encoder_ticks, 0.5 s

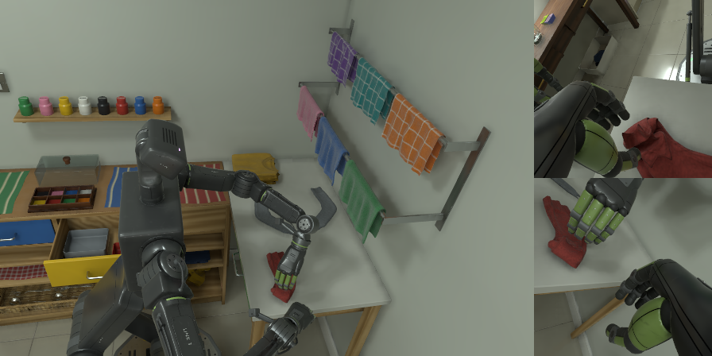R joints 51 80 -73 118 85 -23 -14, 429 -250 265, 18 18 -97, 68 68 26, 34, tips 15 22 124, 22 71 125, 4 71 125, -13 72 122, -28 74 109. L joints 74 6 -81 63 106 -82 -81, 449 -61 252, 3 3 -100, 70 72 4, 39, tips 15 -20 124, 21 -74 125, 4 -74 125, -13 -75 121, -27 -77 109. Torso joints 426. Base. Camera 68 -898 1383, 25 76 -60, 97 -24 10
2630,2960,1221,3394,3013,1784,1893,34,15,22,124,22,71,125,4,71,125,-13,72,122,-28,74,109,2884,2114,1125,2762,3258,1113,1125,39,15,-20,124,21,-74,125,4,-74,125,-13,-75,121,-27,-77,109,426,0,0,2048

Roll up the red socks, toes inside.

2630,2960,1221,3394,3012,1783,1894,34,15,22,124,21,71,125,4,71,125,-13,72,121,-27,73,109,2879,2080,1074,2812,3231,1149,1147,30,15,-26,124,21,-69,125,4,-72,125,-13,-72,121,-27,-73,109,426,0,0,2048
